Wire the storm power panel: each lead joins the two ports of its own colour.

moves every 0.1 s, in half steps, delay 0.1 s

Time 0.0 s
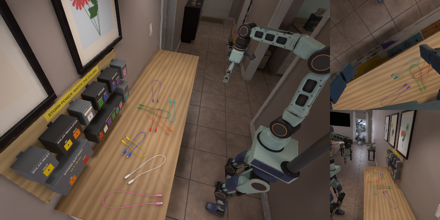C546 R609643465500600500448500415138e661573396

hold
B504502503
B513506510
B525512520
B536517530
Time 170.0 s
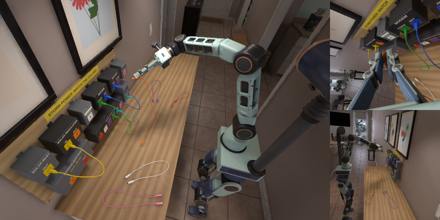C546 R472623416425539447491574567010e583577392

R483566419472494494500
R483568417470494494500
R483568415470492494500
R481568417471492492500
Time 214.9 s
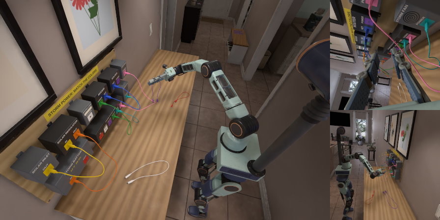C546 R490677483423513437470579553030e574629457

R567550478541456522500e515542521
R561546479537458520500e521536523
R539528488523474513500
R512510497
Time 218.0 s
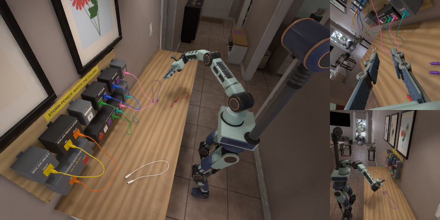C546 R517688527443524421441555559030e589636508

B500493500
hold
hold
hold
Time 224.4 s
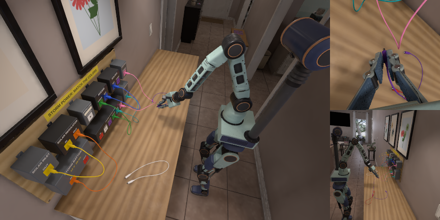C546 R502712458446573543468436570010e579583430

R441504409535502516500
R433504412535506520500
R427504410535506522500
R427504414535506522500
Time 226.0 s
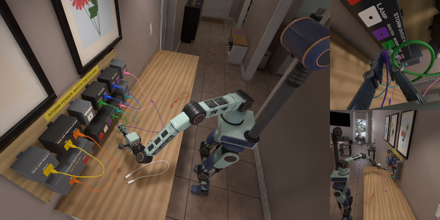C546 R439711410439511578504402517010e544652389

hold
hold
hold
hold
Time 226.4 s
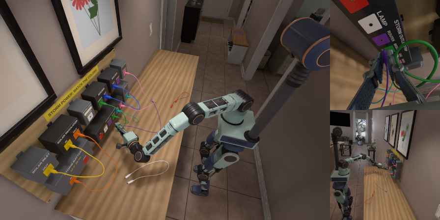C546 R438710410438511578504402517010e544651389

R482500505
R466502510
R468504510
R482502503
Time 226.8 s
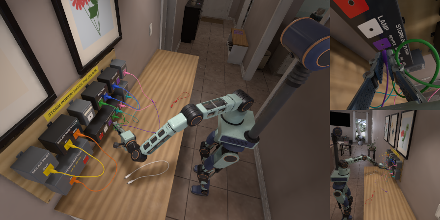C546 R433710412438511578504402517010e543657391

R488498503
R488500503500498500500
R488502503
R486500505
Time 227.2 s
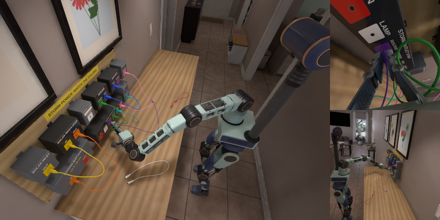C546 R431710412438511577504402517010e543659391

R484500505
R480500505
R478500507
R480500507
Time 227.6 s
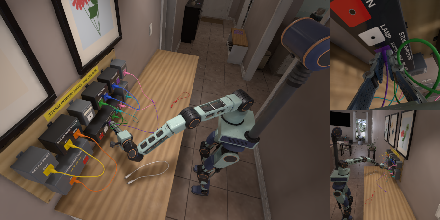C546 R430710412439511578504402517010e542663392

R480500507
hold
hold
R488500505
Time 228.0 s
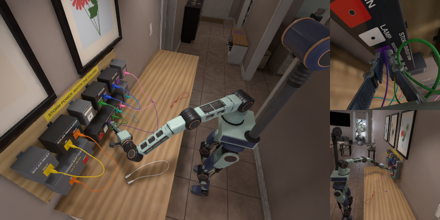C546 R429710412439511578504402517010e542664392

R496500500500496500519
R498500500
hold
hold
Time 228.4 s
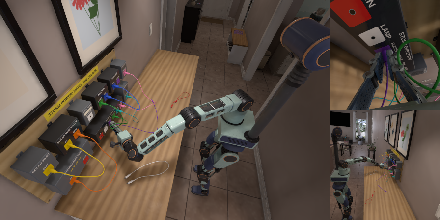C546 R430710412438511578504402517010e542662392

hold
hold
hold
hold
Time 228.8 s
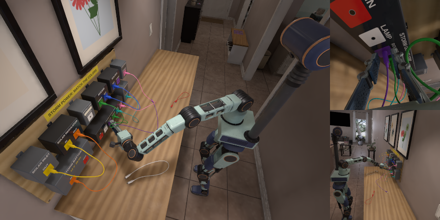C546 R429710413438511577504402517030e542661392

R504500498
R523502483
R546502467
R572504468
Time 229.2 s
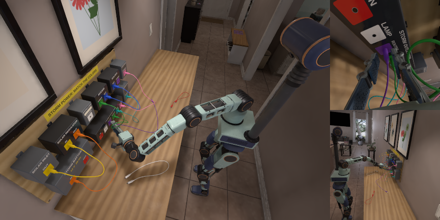C546 R434711409437511577504402517030e544656390

R595508477
R605508482
R605508484500502502520
R602504496496504502500
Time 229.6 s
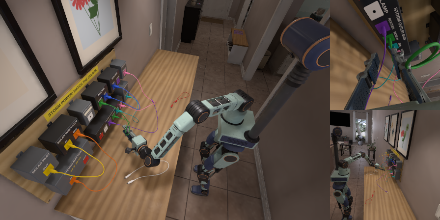C546 R456712404437510577505402517032e549641385

R605498510490506505500
R602486530482510509500e528424502
R597480545476512509500
R595478557473514512500
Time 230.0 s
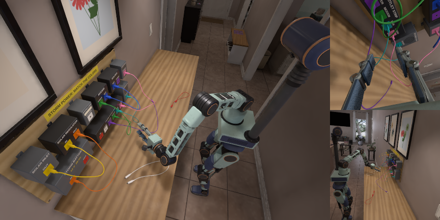C546 R479710410439517577511405529050e555624386

R592480567473514514500
R584484573473514514500
R581486582471514514500
R573492588471514512500
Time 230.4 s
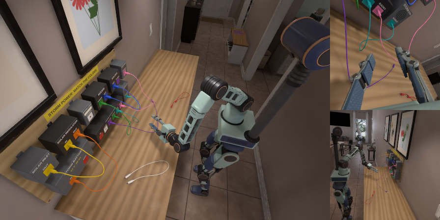C546 R498706426443527578523415547050e562607395

R563498597473514512500
R550504603473516516500
R538510604471518518500
R524518609469522520500
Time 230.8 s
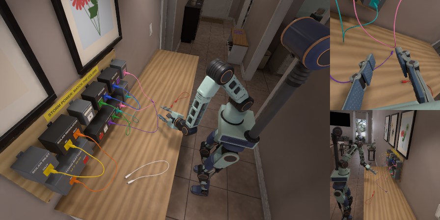C546 R510707448448538576538430561050e566596407

R510526612469526524500
R494530608469528524500
R484534607469528526500
R474538606467528526500
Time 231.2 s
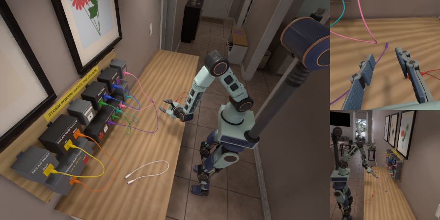C546 R509714472456547576562455564050e562596421

R465542600469526526500
R459542596469526526500
R453544595469526526500
R449544589471524524500
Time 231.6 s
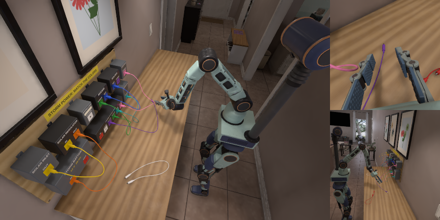C546 R500723494461556573581484556050e557601436

R449546585473522522500
R454542577483514515500
R461536564
R478520533498500502500
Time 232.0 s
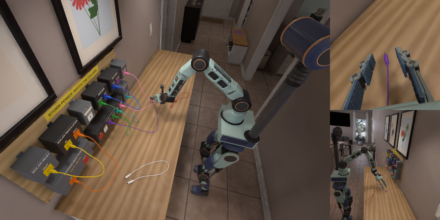C546 R491732511463562570588500547050e552610448

R492506508
R498498498
hold
hold
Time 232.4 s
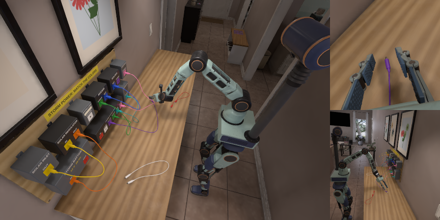C546 R490733512463562569588500547050e551611449

hold
hold
hold
hold
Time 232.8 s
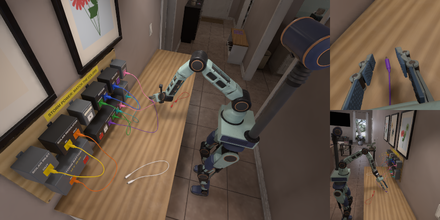C546 R490733512463562569588500547050e551611449

hold
hold
hold
R496522500500498500480
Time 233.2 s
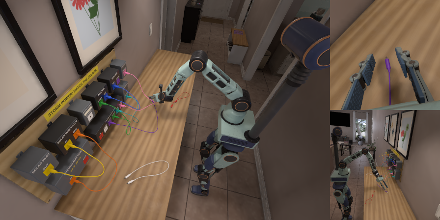C546 R490733512463562569588500547050e551611449

R492544502500496500500
R494550502
R498542500500498500500e487532519
R502530498e495522524
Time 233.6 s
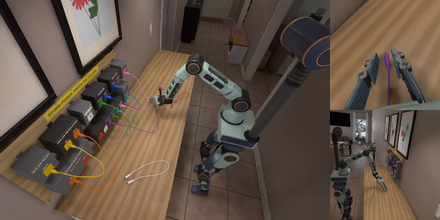C546 R489742512462562569587500549030e547619452

R502522500e497518522
R500512500e499510514
hold
hold
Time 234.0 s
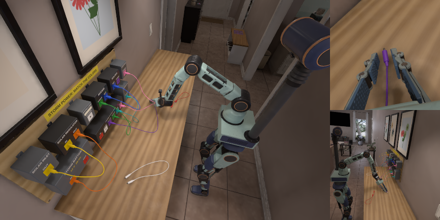C546 R489745512461562569587500549030e547621455

R500502500
R500504500
hold
hold
R500506500500500500470
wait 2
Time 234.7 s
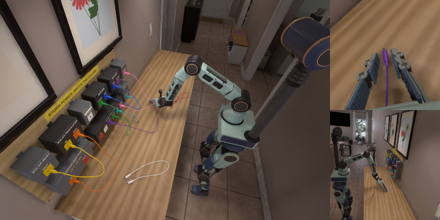C546 R489745512461561569587501549027e547622456

hold
hold
hold
hold
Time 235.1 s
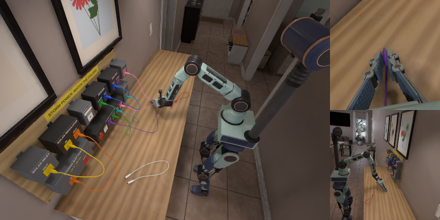C546 R488745512461561569587501549011e547622456

hold
R504486500
R508458498
R509428489494496498500
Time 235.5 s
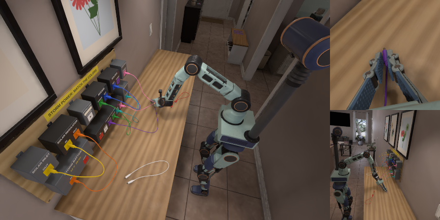C546 R489743512461561569587500549010e549618455

R517414475486488497500
R522410463480480497500
R526404455476474497500
R527400448474472497500
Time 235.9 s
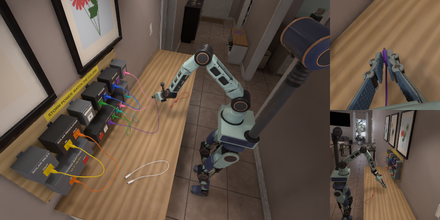C546 R492727507456568559582504556010e561602455

R529402446472472496500
R525404449472472496500
R519402447472472500500
R511404445474474501500
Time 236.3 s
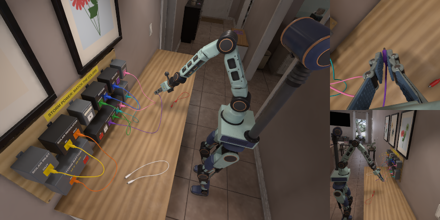C546 R499703494447579530567517572010e590580448

R497410448478476505500
R481416449480478509500
R469420450483480513500
R453422447485482519500
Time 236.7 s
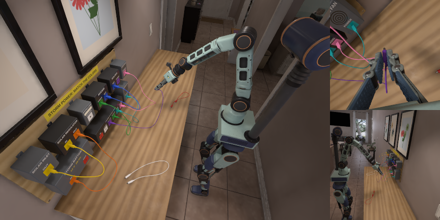C546 R498683482439579508552533579010e601575442

R441428447487486523500
R429430450489486527500
R421434448492488529500
R415438451492490531500
